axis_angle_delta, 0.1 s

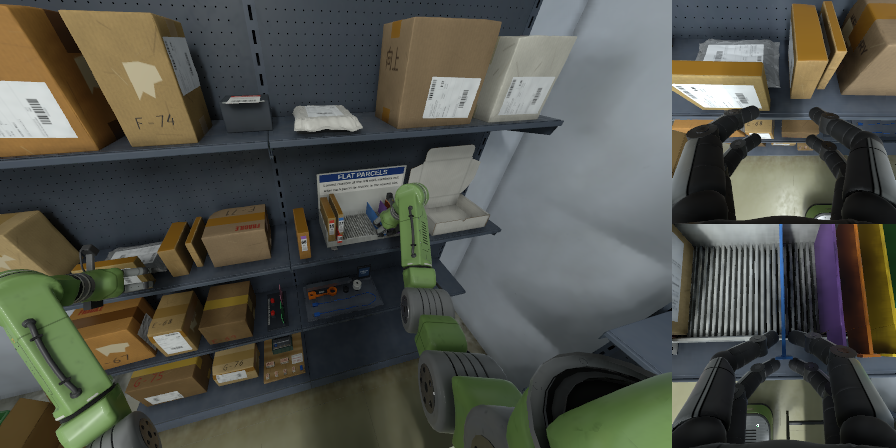R 737 -364 1103, 50 0 -87, 0 -100 0, 9, tips 18 -13 147, 18 12 146, -18 13 146, -18 -13 146. L 631 423 1159, 71 -2 -70, -2 -100 0, 55, tips 18 35 147, 18 -35 147, -18 -35 147, -18 35 147. Base. Head -14 37. Camera 119 -20 1649, 77 -19 -61, -24 -97 0

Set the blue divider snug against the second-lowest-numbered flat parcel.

right position: 0.2 0.0 -0.2; rotation: -0.90 0.19 0.40 0.1; gripper: 1.0; thumb: 0.0 0.0 0.0; index: 0.0 0.0 0.0; middle: 0.0 0.0 0.0; ring: 0.0 0.0 0.0
left position: 0.0 0.0 0.0; gripper: 5.5; thumb: 0.0 0.0 0.0; index: 0.0 0.0 0.0; middle: 0.0 0.0 0.0; ring: 0.0 0.0 0.0
base: 0.0 0.0 0.0
